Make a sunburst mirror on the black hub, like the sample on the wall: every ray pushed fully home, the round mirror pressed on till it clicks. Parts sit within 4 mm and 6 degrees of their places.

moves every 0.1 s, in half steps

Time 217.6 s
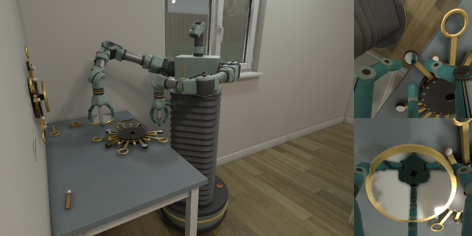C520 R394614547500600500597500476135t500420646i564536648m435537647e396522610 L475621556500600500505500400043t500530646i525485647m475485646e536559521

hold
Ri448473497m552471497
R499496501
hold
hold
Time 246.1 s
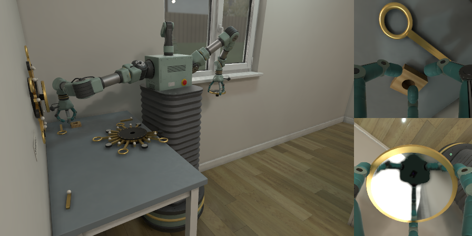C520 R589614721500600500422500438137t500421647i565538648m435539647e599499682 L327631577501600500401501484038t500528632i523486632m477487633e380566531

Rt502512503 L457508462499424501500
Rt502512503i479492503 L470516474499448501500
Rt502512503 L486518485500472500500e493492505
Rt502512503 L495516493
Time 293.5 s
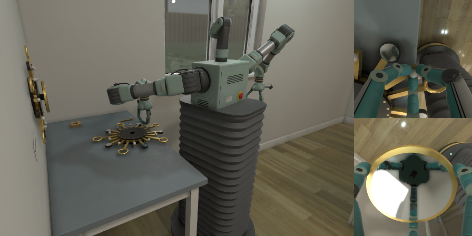C520 R646614642500600500430500428137t500421647i565538648m434539647e661498604 L450633585501600499544501590009t500513646i510494646m489494646e427571519

Rt502511503 L495506485500498500500
Rt502511503 L496506486
Rt502511503 L496502486
R500496497t502511503 L495498485
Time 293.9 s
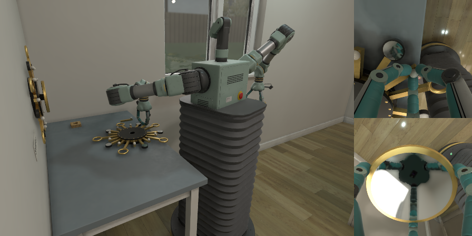C520 R646614642500600500430500428137t500421647i565538648m434539647e661498604 L450634583501600499543501590009t500513646i510494646m489494646e427571517

Rt502511503 L494496479
Rt502511503 L491496474
Rt502511503 L490496469
Rt502511503 L490498469
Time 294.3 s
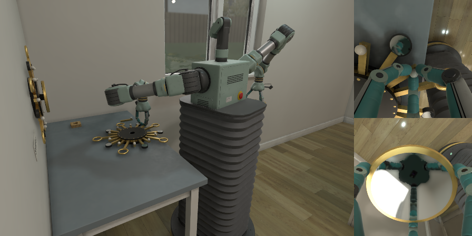C520 R646614642500600500430500428137t500421647i565538648m434539647e661498604 L448633579501600499544501590009t500514646i510495646m489494646e426571514

Rt502511503 L491498474
Rt502511503 L493498478
Rt502511503 L496498483
Rt502511503
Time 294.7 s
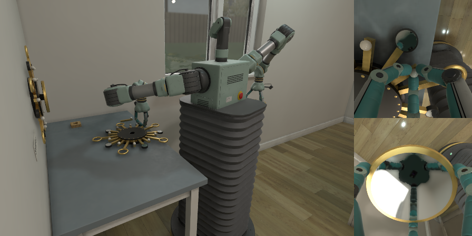C520 R646614642500600500430500428137t500421647i565538648m434539647e661498604 L447633577501600499544501590009t500514646i510495646m489495646e426570510

Rt502511503
Rt502511503
Rt502511503
Rt502511503
Rt502511503 L498496496
Rt502511503
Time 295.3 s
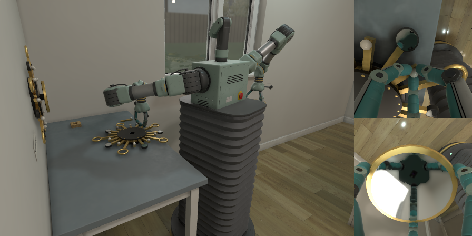C520 R646614642500600500430500428137t500421647i565538648m434539647e661498604 L447634576501600499544501590009t500514646i510495646m489494646e426570510

Rt502511503 Lt500492497i490504495m511505494
Rt502511503 Lt500499500i499500500m501500500
Rt502511503 Lt500501500i501499500m499499500
Rt502511503 L501496499t500503500i502499500m498499500
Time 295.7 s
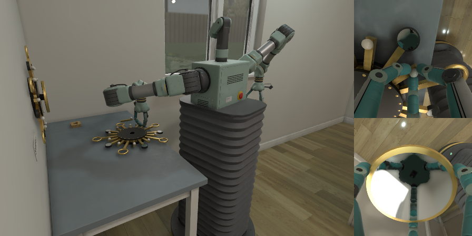C520 R646614642500600500430500428137t500421647i565538648m434539647e661498604 L447633576501600499543501590013t500515647i511494647m488493646e426570510

Rt502511503 L501492499t500504499i503499499m497499499
Rt502511503 L501486499t500507500i508496500m493496500
Rt502511503 L497478503500502500500t500512500i513493500m488493500
Rt502511503 L491468510500508500500
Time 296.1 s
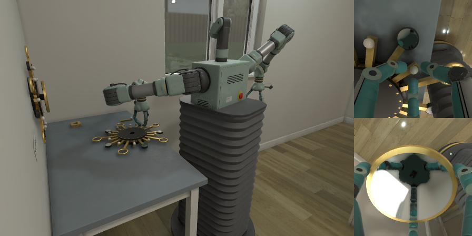C520 R646614642500600500430500428137t500421647i565538648m434539647e661498604 L447631576501600499544501590032t500525646i520489646m480489646e425569510

Rt502511503 L475466534501520499500i507495500
Rt502511503 L452472567501538499500
Rt502511503 L431484599503556500500
Rt502511503 L414492624501572501500
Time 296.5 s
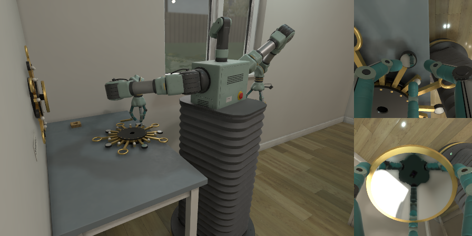C520 R646614642500600500430500428137t500421647i565538648m434539647e661498604 L439627588502600499563500578042t500529646i525486646m475486646e426565517

Rt502511503 L406496633503578503500
Rt502511503 L408498632503578503500
Rt502511503 L417504616504568501500
Rt502511503 L438510589504552501500
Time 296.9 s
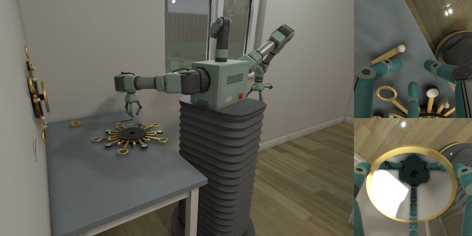C520 R646614643500600500430500428137t500421647i565538648m434539647e661498604 L424628610501600499589499545042t500529646i525486646m475486646e431560538

Rt502511503 L458516556503534503500
Rt502511503 L479518527501518501500
Rt502511503 L491516508
Rt502511503
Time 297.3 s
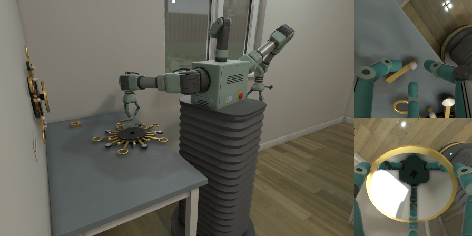C520 R646614642500600500430500428137t500421647i565538648m434539647e661498604 L420631615501600499594499535042t500529646i525486646m475486646e436561547

Rt502511503 L500502497
Rt502511503
Rt502511503
Rt502511503
Rt502511503 Lt500498500i499501500m501500500
Rt502511503 L500508497501502501500t500496500i496502500m503501500
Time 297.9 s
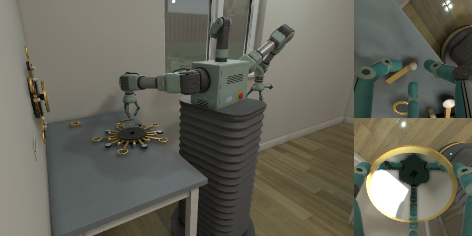C520 R646614642500600500430500428137t500421647i565538648m434539647e661498604 L420631615501600500594500535042t500529646i525486646m475486646e436561547

Rt502511503 L501518499t500496500
Rt502511503 L503526497t500496500i496502500m503502500
Rt502511503 L503526497t500496500i496502500m503502500
Rt502511503 L501518499t500496500i497502500m503502500
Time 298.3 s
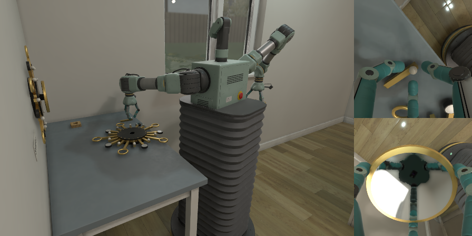C520 R646614642500600500430500428137t500421647i565538648m434539647e661498604 L420635615500600500594500534032t500523646i520488646m478488646e437564548

Rt502511503 Lt500496500i496502500m503502500
Rt502511503 L500500497t500496500i496502500m503502500
Rt502511503 Lt500496500i496502500m503502500
Rt502511503 Lt500496500i496502500m503502500
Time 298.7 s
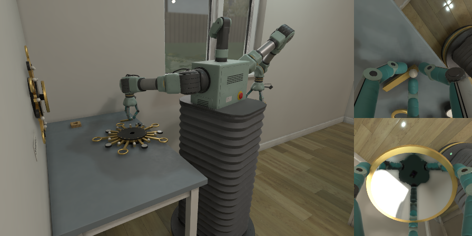C520 R646614642500600500430500428137t500421647i565538648m434539647e661498604 L420636616500600500594500534023t500518646i516490646m482490646e437564548

Rt502511503 Lt500496500i496503500m503502500
Rt502511503 Lt500496500i496503500m503502500
Rt502511503 Lt500496500i496503500m504502500
Rt502511503 Lt500496500i496502500
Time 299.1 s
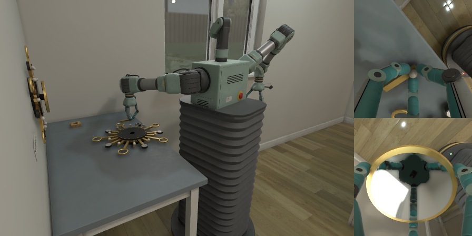C520 R646614642500600500430500428137t500421647i565538648m434539647e661498604 L420636616500600500594500534014t500514646i512493647m485492646e437564548

Rt502511503 Lt500496500i496502500m504502500
Rt502511503 L500488497t500497498i495503497m505503498
Rt502511503 L501474496t500491495i488507492m512507493
Rt502511503 L507456493t500486492i481511487m518510488
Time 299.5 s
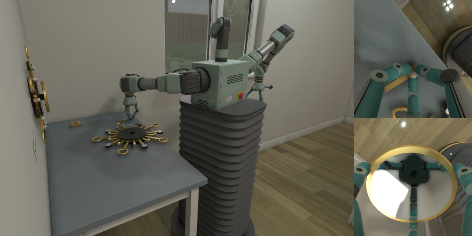C520 R646614642500600500430500428137t500421647i565538648m434539647e661498604 L420634615500600500594500534010t500512646i510495646m487493646e437564548

Rt502511503 L516442485i482510488e485472481
Rt502511503 L539446462500498500500i483509489e473476455
Rt502511503 L566458438500496500500e465488431
Rt502511503 L591474412500494500500m517510489
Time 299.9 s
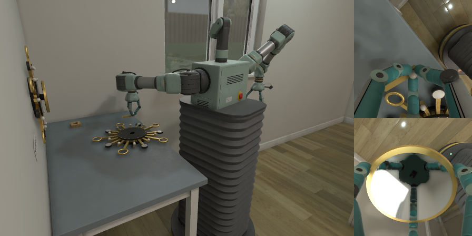C520 R646614643500600500430500428137t500421647i565538648m434539647e661498603 L427626610499600500594500535009t500511646i510495646m487493646e432559541

Rt502511503 L607486400500494500500
Rt502511503 L617496392499492499500
Rt502511503 L619498389499492499500
Rt502511503 L621500388499492499500
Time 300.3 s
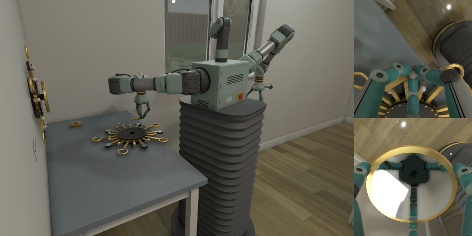C520 R646614642500600500430500428137t500421647i565538648m434539647e661498604 L446626592499600500592501539009t500511646i510495646m487493646e427560526

Rt502511503 L621500388499494499500
Rt502511503 L618502391499494499500
Rt502511503 L613508397499494499500
Rt502511503 L591518415e502536483
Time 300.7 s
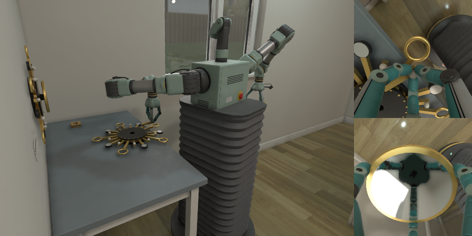C520 R646614642500600500430500428137t500421647i565538648m434539647e661498604 L465626575499600500591501542009t500511646i510495646m487493646e425562518

Rt502511503 L566530438500496497500
Rt502511503 L537534464
Rt502511503 L516532482
Rt502511503 L505520494
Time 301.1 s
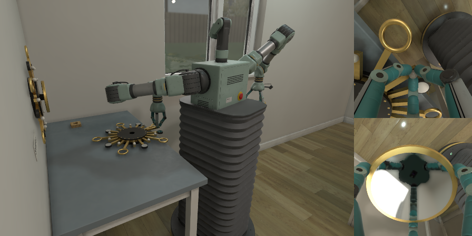C520 R646614642500600500430500428137t500421647i565538648m434539647e661498604 L472632569500600500590500543009t500511646i510495646m487493646e426568516

Rt502511503 L501510496
Rt502511503 L501502499500500500500
Rt502511503
Rt502511503
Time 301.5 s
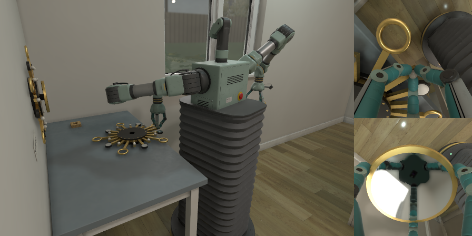C520 R646614642500600500430500428137t500421647i565538648m434539647e661498604 L472633569500600500590500544009t500511646i510495646m487493646e426570516

Rt502511503 Li483508489
Rt502511503 L497498497
Rt502511503 L494496498499496501500
Rt502511503 L490498496
Rt502511503 L488500495
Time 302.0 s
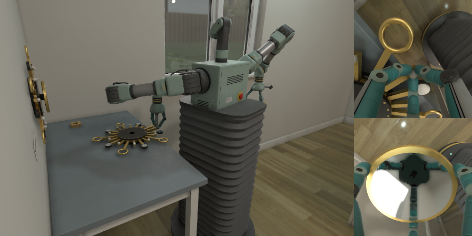C520 R646614642500600500430500428137t500421647i565538648m434539647e661498604 L471633569499600499589501545009t500511646i509495646m487493646e426569516

Rt502511503 L488504492500498500500
Rt502511503 L490506491
Rt502511503 L491504492
Rt502511503 L490502491
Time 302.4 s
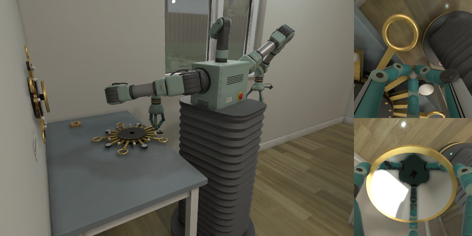C520 R646614642500600500430500428137t500421647i565538648m434539647e661498604 L469634568499600499589501546009t500511646i509495646m487493646e426569514

Rt502511503 L488498489
Rt502511503 L484496485
Rt502511503 L481494483
Rt502511503 L476496482i483507490
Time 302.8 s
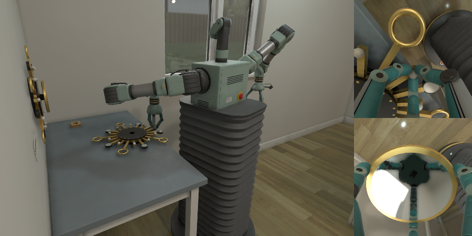C520 R646614642500600500430500428137t500421647i565538648m434539647e661498604 L467634566499600499589501546009t500511646i509495646m487493646e425569511

Rt502511503 L476496482
Rt502511503 L481498486
Rt502511503 L487498488
Rt502511503
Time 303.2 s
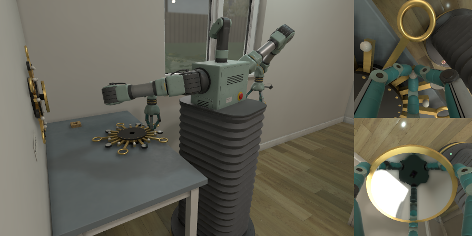C520 R646614642500600500430500428137t500421647i565538648m434539647e661498604 L464634564500600499589501546009t500511646i509495646m487493646e425568507

R500496497t502511503 L497498495
Rt502511503
Rt502511503
Rt502511503
Rt502511503
Rt502511503 L498498496
Rt502513503i475489503m524489504 Lt500489494i486506492m516509490
R493496499t502526505i459479501m541479502 Lt500495498i494503497m507504497
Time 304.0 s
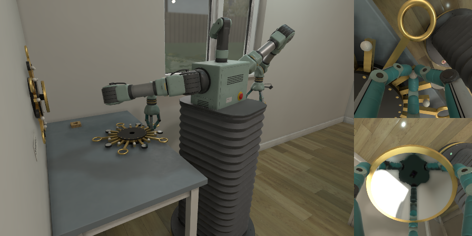C520 R646614642500600500430500428137t500421647i565538648m434539647e661498604 L464633564500600500589501545009t500511646i509495646m487493646e425568506

R482496505t502535504i449473497m551473498 Lt500501500i501500500m499500500
R450496517t502535504i448473497 Lt500502500i501499500m498499500
R418496532t502535504m551472498 L500496497t500502500i502498500m497498500
R385496545t502535504 L501486499t500503500i503497500m497498500
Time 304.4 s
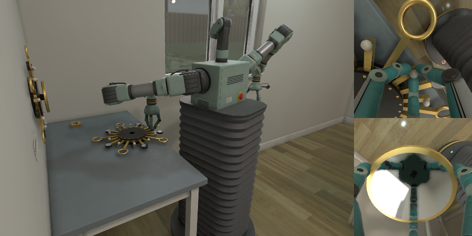C520 R640614645500600500430500428135t500422647i564538648m435539647e659498608 L463633564499600499589501546014t500515646i511494646m485492646e425568506

R364498554t502535504 L504474498t500511500i510494500m491494500
R355498559500500500500t502535504 L510456498t500512499i510494500m494496500
R352498559t502535504 L517442499t500508500
R352496559t502535504 L524440500
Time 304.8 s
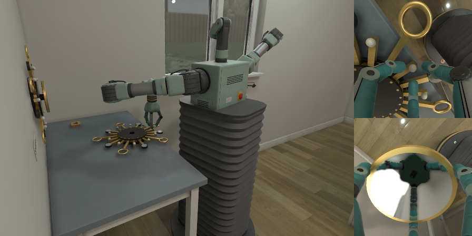C520 R617615655501600499430500428136t500422647i564538648m435538647e653503625 L464628564499600499589501546034t500526646i520488646m478488646e424564507

R352496559t502535504 L530450500
R363496555t502535504e466590598 L528468498m500499500
R377498549t502535504e467596588 L523482499
R389498544t502535504e460586579 L518492497
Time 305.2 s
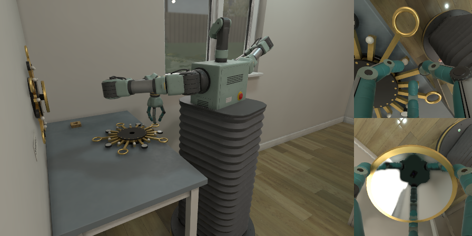C520 R593615665501600499430500428135t500422647i564538648m435538647e647516642 L469621564499600499589501546035t500526646i522487646m478487646e424561511

R400502540t502535504e445562571 L514496496501502499500
R406506537t502535504e421526566 L510498498
R414510534t502535504e410502557
R431510524t502535504e422492543
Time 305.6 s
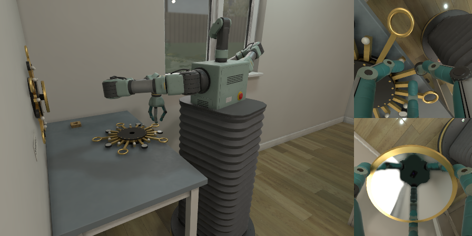C520 R578617671501600499430500428136t500422647i564538648m435538647e636523653 L471621565500600500589500545035t500526646i522487646m478487646e424561512

R451508516t502535504
Rt502535504 L501498496
R490498502t502535504
Rt502535504
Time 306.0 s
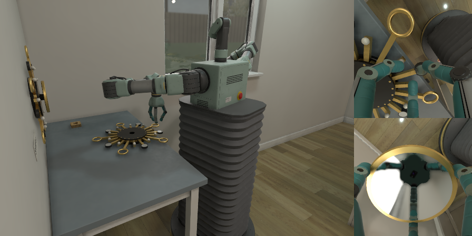C520 R572618674501600500430500428136t500422647i564538648m435538647e629522656 L471621565500600500589500545035t500526647i522487646m478487646e424561512

R500496497t502535504
Rt502535504
Rt502535504
Rt502535504 B499500504
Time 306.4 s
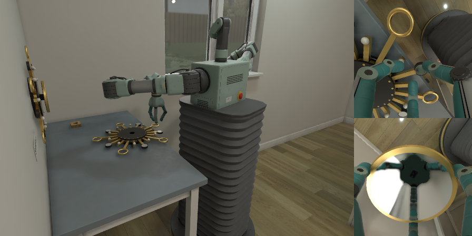C520 R571618674500600500430500428136t500422647i564538648m435538647e629523656 L471621564500600500589500545035t500526646i522487646m478487646e424561512

Rt502535504 B497500514
Rt502535504 B494500528
Rt502535504 B491501542
Rt502535504 B488501554
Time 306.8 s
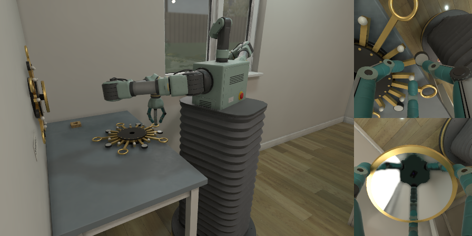C520 R561618673500600500437500422136t500422647i564538648m435538647e622523659 L470621555500600500585500552035t500526646i522487646m478487646e428561501

Rt502535504 B486501564
Rt502535504 B484500572
Rt502535504 B483500578
Rt502535504 B482500581
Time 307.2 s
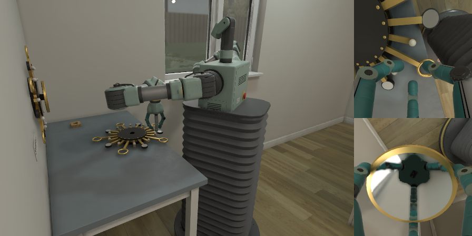C520 R537618665500600500454500411136t500422647i564538648m435538647e601523665 L472621531500600500573500569035t500526646i522487646m478487646e441561472

Rt502535504i449472497 B482500582
Rt502535504 L501498499 B482500580
Rt502535504 B483500576
Rt502535504 B485501569
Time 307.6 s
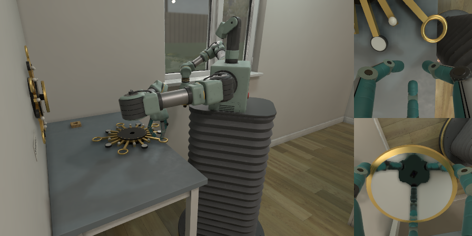C520 R514618652500600500475500403136t500422647i564538648m435538647e576523666 L480621508500600500556500583035t500526646i522487646m478487646e462561442

Rt502535504 B487501561
Rt502535504 B489500550
Rt502535504 B492500537
Rt502535504 B495500523
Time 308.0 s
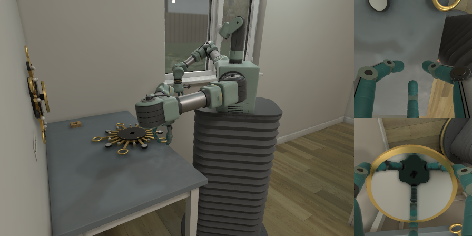C520 R502618642500600500487500401136t500422647i564538648m435538647e559523663 L487621494500600500545500589035t500526646i522487646m478487646e480562426

Rt502535504 B498501511
Rt502535504 B501503514
Rt502535504 B505508529
Rt502535504 B507512546
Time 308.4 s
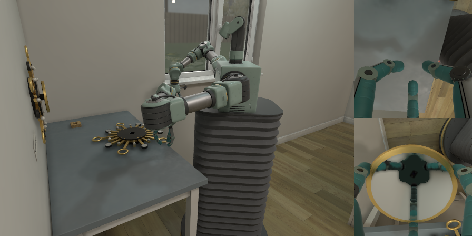C520 R494619637500600499493499400136t500422647i564538648m435538647e552523661 L488621488500600499539501592035t500526646i522487646m478487646e485562419

Rt502535504 B507514552
Rt502535504 B506512547
Rt502535504 B504508531
Rt502535504
